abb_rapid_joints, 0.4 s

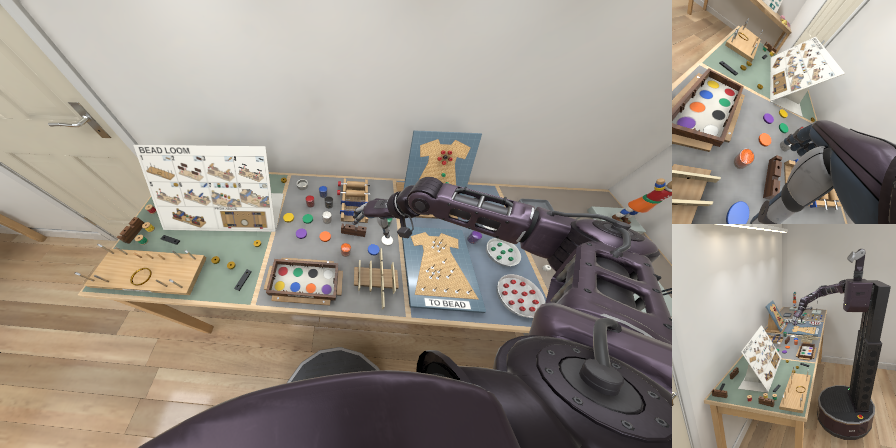R joints 55 60 -75 108 72 -44 -5, 462 -161 173, 0 0 -100, 62 78 0, 81, tips 13 -10 103, 18 89 104, 3 90 105, -11 90 102, -24 88 86. Torso joints 792. Base. Head -8 55. Camera 123 -12 702, 57 -8 -82, -14 -99 0
MoveAbsJ [54.6,59.9,-74.9,108.4,71.8,-43.6,-5.3], vmax, fine, tool0;
g_MoveTo 80.6;
Set_thumb [12.6,-10.4,103.3];
Set_index [17.7,89.0,104.3];
Set_middle [3.3,89.6,105.3];
Set_ring [-10.5,90.0,102.2];
Set_little [-23.7,87.9,85.7];
Set_torso [791.5];
Set_base [0.0,0.0,0.0];
Set_head [-8.0,55.0];

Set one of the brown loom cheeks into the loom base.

MoveAbsJ [54.4,60.4,-74.9,108.6,72.1,-43.2,-5.7], vmax, fine, tool0;
Set_thumb [12.5,-10.3,103.3];
Set_ring [-10.6,89.9,102.2];
Set_base [63.0,80.4,0.0];
Set_head [-8.2,54.9];
